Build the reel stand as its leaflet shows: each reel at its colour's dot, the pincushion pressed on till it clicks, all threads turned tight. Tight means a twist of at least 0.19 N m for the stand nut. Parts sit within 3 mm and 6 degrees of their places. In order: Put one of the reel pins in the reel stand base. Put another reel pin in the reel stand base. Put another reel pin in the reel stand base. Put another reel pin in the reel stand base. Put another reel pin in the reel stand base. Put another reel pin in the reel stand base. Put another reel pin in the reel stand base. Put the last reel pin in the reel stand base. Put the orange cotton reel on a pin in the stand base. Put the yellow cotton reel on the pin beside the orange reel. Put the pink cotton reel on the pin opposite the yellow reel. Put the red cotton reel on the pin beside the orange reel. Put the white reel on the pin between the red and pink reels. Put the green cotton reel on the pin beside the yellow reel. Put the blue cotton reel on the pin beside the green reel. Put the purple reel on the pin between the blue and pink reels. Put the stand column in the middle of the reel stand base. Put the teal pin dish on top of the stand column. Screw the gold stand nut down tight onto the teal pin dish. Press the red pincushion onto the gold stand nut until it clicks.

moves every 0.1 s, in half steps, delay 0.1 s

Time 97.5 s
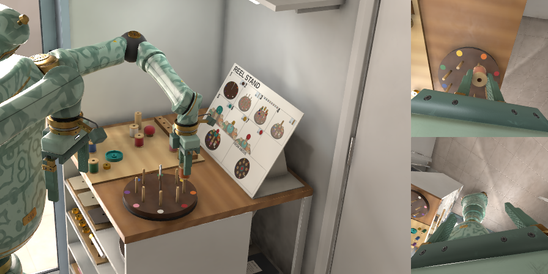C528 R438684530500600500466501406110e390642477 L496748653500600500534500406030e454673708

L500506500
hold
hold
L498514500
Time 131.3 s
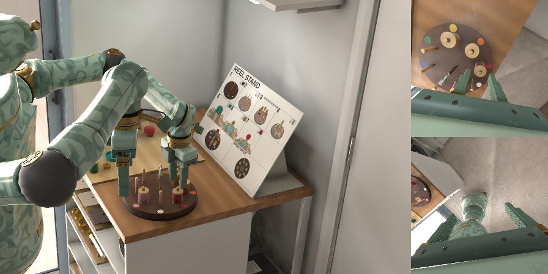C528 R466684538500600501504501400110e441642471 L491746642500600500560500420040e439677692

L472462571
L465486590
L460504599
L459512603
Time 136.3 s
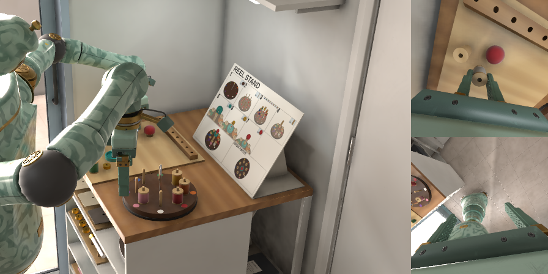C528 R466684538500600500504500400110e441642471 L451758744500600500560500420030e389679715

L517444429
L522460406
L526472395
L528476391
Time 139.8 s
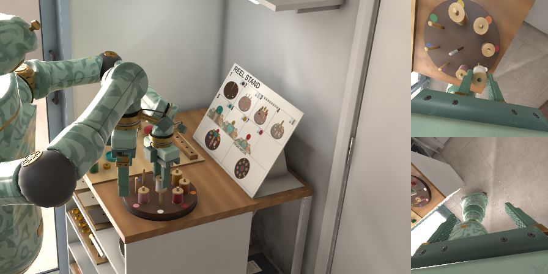C528 R466684538500600501504501400110e441642471 L480748635500600500560500420030e438684692

L498508500
hold
hold
hold
L500516500
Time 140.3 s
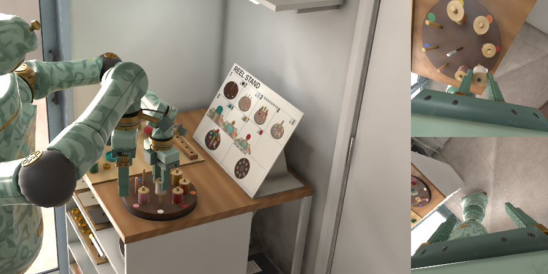C528 R466684538500600501504501400110e441642471 L480749635500600500560500420030e438685692

L500532500
L500546500
L500548500
L498538500
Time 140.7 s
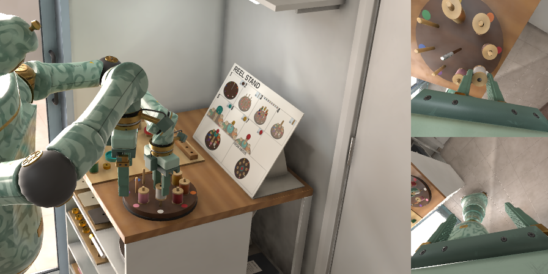C528 R466684538500600501504501400110e441642471 L480755635500600500560501420030e438689692

L498524498
L500510498
L500502500500500500510
hold
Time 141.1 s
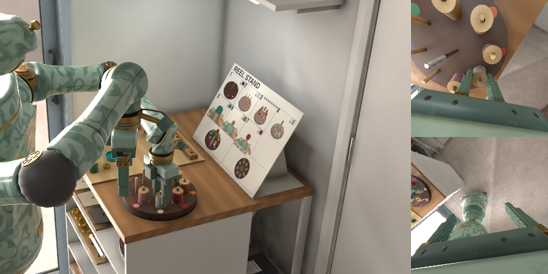C528 R466684538500600501504501400110e441642471 L480761635500600500560500420030e438692691

hold
hold
hold
hold
L498482500
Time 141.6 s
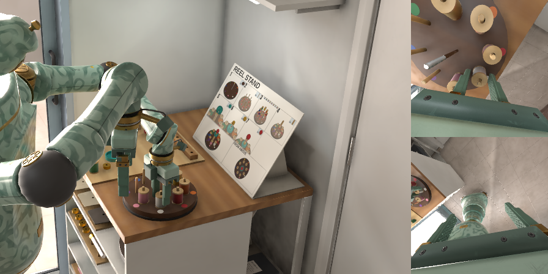C528 R466684538500600501504501400110e441642471 L480761635500600500560500420040e438692691

L498462500
L498436500
L494418503
L480418515
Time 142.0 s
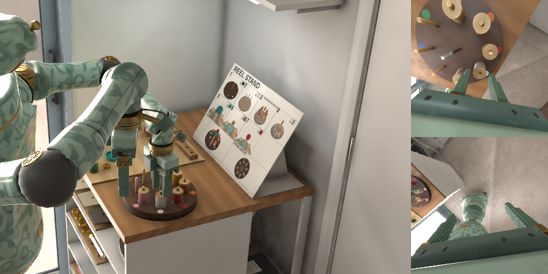C528 R466684538500600501504501400110e441642471 L480752635500600500560500420040e438688692

L466436529500500500507
L449464548
L433490563
L424508570
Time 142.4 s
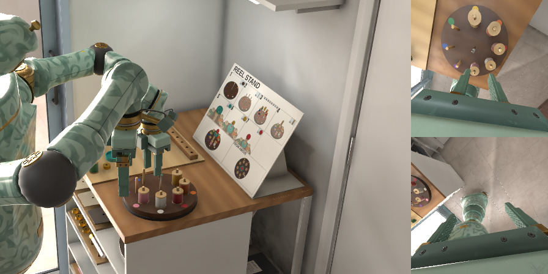C528 R466684538500600501504501400110e441642471 L471741642501600500560500420040e431680699

L422518571
L422522571
L422522571
L422522571
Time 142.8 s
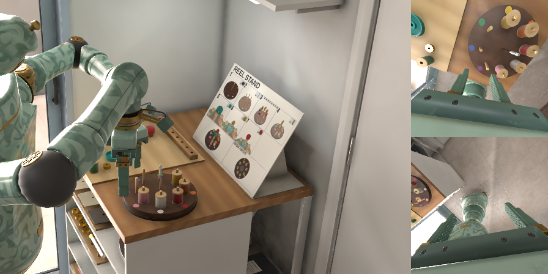C528 R466684538500600501504501400110e441642471 L455744657501600500560499420047e411680710

L420522573
L420522573
L422522571
L427522566
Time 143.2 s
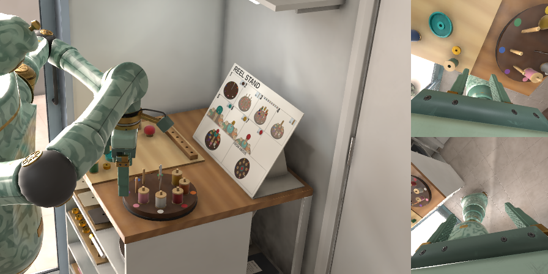C528 R466684538500600501504501400110e441642471 L438749672501600500560499420047e386678715

L434522559
L448526546e431492488
L464526532e458500490
L484518517e483498496
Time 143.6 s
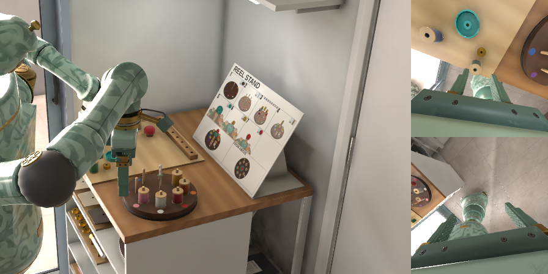C528 R466684538500600501504501400110e441642471 L426754683501600500560499420047e366674714

L495510505
hold
L498502498
hold
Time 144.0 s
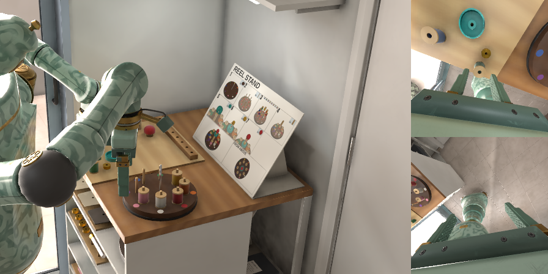C528 R466684538500600501504501400110e441642471 L424756684500600500560500420047e364673713

L500500500
hold
hold
hold
L500508500
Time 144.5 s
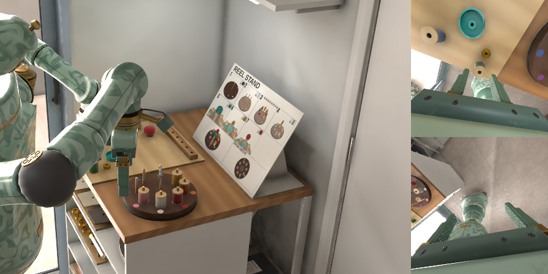C528 R466684538500600501504501400110e441642471 L424756684500600500560500420047e364673713

L500518500
L500528500
L500534500
L500530500
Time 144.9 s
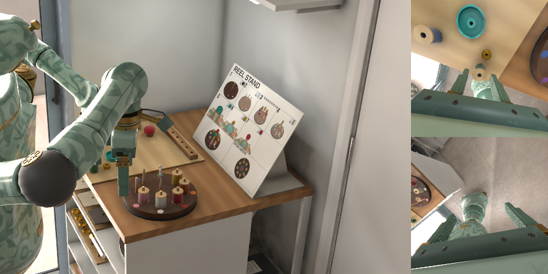C528 R466684538500600501504501400110e441642471 L425761684500600500560500420047e366674714

L500520500
L500508500
hold
hold
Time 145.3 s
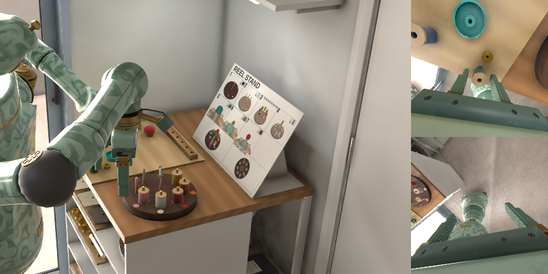C528 R466684538500600501504501400110e441642471 L425765684500600500560500420047e369675714

L500500500500500500460
L500500500500500500460
L500500500500500500464
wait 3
L500484500
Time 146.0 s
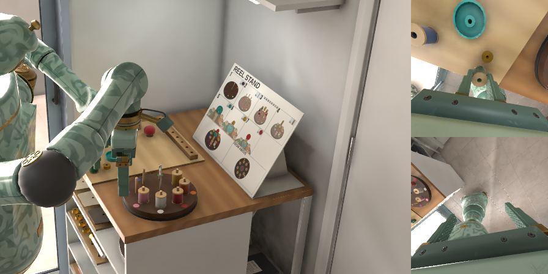C528 R466684538500600501504501400110e441642471 L425765684500600500560500420030e369675714

L504468499
L515454494
L531450489
L556456483
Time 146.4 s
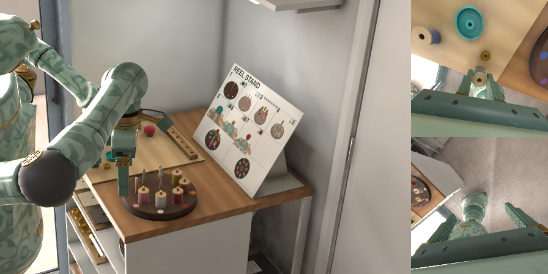C528 R466684538500600501504501400110e441642471 L426759684501600500560500420030e368674714

L578464478
L589472472
L591472472
L593472472
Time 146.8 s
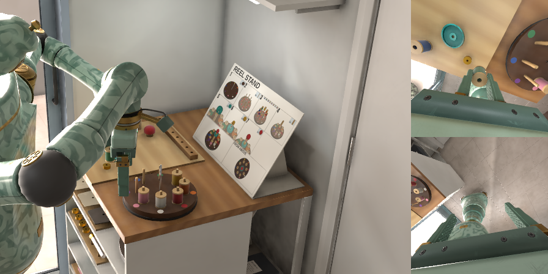C528 R466684538500600500504500400110e441642471 L441751680500600500560500420030e381677715

L593472474
L593472474e589504484
L589474474
L583480475
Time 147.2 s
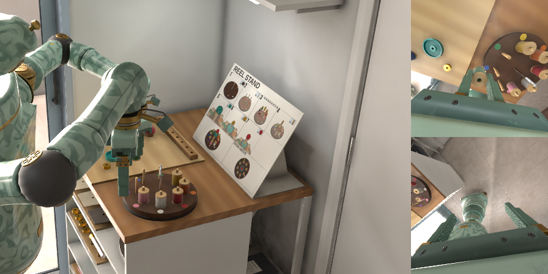C528 R466684538500600500504500400110e441642471 L461745675500600500560500420030e401680713

L569490477
L550504484
L531516491
L514516496
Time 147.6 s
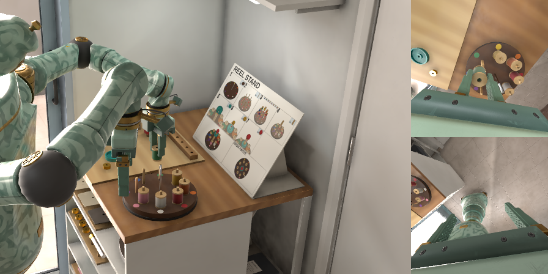C528 R466684538500600501504500400110e441642471 L476743670500600500560500420030e416680708

L504508499
hold
L498502500
hold
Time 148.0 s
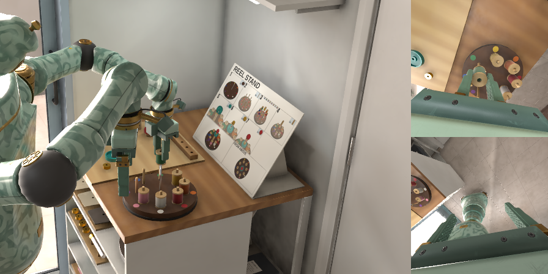C528 R466684538500600501504501400110e441642471 L478746670500600500560500420030e418681707

L498500500
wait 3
L498502500
L498504500
L498508500
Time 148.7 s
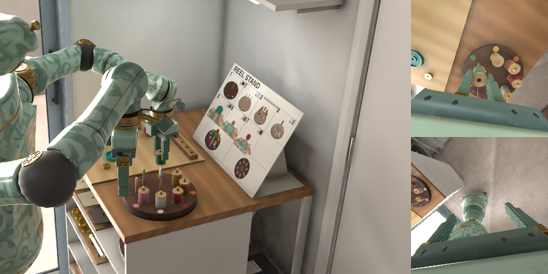C528 R466684538500600501504501400110e441642471 L478746670500600500560500420030e417681707

L498510500
L498510498
L500510498
L500506500
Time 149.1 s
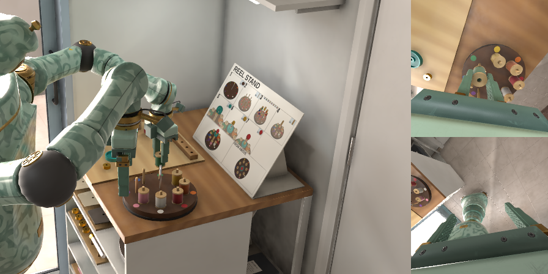C528 R466684538500600501504501400110e441642471 L478749670500600500560500420030e417682707

hold
hold
hold
L498516500
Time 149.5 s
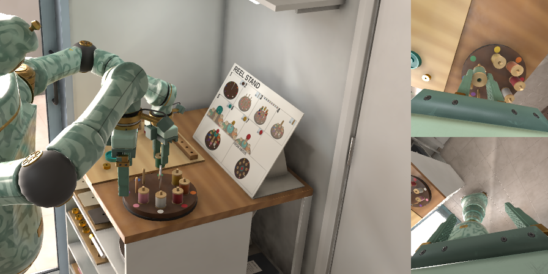C528 R466684538500600501504501400110e441642471 L478749670500600500560500420030e417682707

L500532500
L500544500
L500548500
L498540500
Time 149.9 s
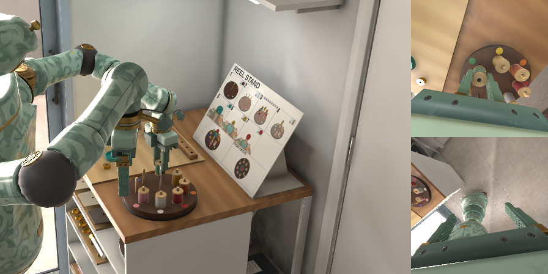C528 R466684538500600501504501400110e441642471 L478756670500600500560500420030e418685707

L498524500
hold
L498502498500500500510
hold
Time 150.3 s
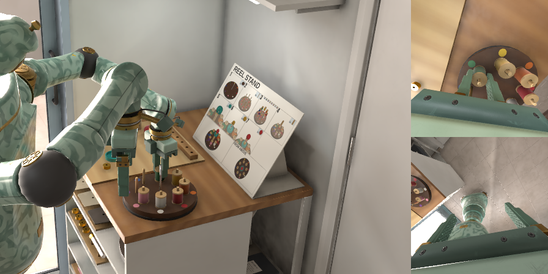C528 R466684538500600501504501400110e441642471 L478761670500600500560500420030e419687706

hold
hold
L500498500
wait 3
L500482500
L500462500
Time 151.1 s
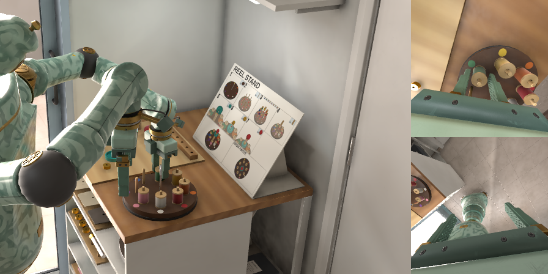C528 R466684538500600501504501400110e441642471 L478761670500600500560500420040e419687706

L496436501
L491418505
L478420515
L464438528500500500508
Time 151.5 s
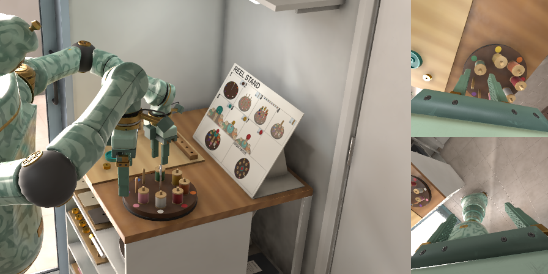C528 R466684538500600501504501400110e441642471 L477747670501600500560500420040e417683708

L444466545
L428492558
L417508565
L415516566
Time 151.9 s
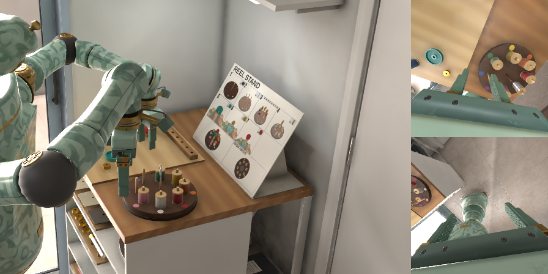C528 R466684538500600501504501400110e441642471 L462742682501600500560500420048e397679714

L417520565
L415522566
L417520565
L415520568e408492492
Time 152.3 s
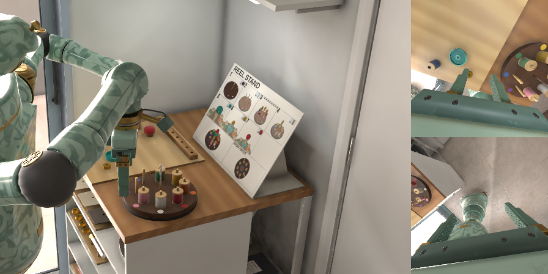C528 R466684538500600501504501400110e441642471 L444746696501600500560500420048e376675715

L417520567
L417520565
L420522561
L429522553
